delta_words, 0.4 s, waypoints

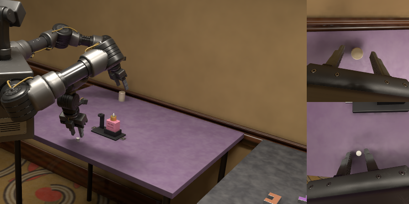R -268 867 1779, 14 91 40, 94 0 -33, 32. L -105 819 2336, 34 89 31, 67 0 -74, 66. Base. Camera 908, 3 36 93, 100 -9 0

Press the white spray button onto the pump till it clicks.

R right 1 down 23 tipaway 0 L right 0 B500500500
